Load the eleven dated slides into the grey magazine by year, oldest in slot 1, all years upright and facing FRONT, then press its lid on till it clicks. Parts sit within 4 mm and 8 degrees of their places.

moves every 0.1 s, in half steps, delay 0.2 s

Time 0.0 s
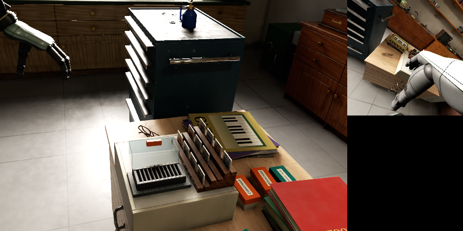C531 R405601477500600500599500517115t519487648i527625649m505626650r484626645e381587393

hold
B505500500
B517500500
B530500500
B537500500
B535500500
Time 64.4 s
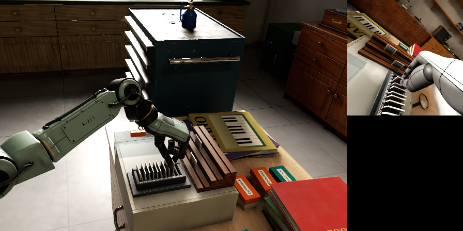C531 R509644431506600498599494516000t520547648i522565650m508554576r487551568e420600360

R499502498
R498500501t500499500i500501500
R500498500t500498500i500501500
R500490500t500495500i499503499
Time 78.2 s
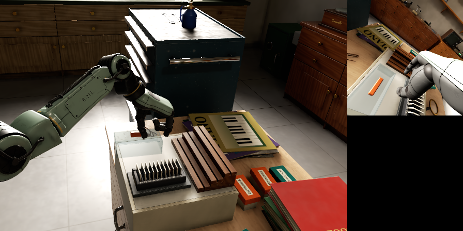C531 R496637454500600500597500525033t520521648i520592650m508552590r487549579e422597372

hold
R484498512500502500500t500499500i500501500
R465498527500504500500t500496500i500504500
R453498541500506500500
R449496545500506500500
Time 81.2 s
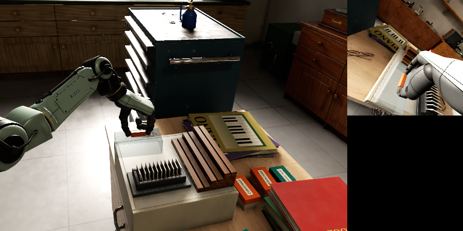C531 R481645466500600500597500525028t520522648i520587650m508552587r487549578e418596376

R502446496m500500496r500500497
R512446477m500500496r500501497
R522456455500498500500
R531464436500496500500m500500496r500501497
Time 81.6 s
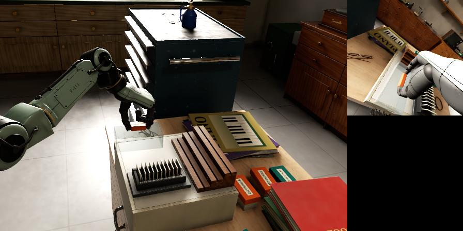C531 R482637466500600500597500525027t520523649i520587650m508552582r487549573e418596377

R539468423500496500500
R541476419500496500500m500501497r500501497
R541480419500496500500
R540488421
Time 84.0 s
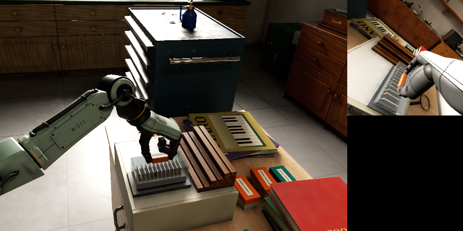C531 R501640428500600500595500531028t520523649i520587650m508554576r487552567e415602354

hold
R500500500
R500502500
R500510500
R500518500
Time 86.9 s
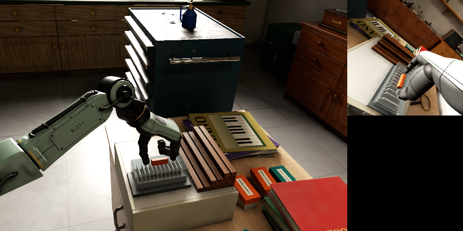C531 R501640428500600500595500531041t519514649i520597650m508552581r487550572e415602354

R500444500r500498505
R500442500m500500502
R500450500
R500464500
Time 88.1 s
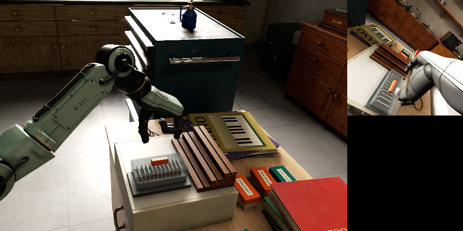C531 R501621428500600500595500531046t519511649i520601650m508552589r487548579e420601358

hold
hold
hold
hold
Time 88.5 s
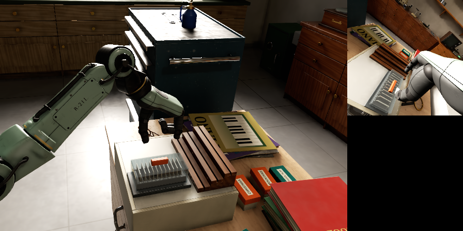C531 R501621428500600500595500531046t519511649i520601650m508552589r487548579e420601358

done
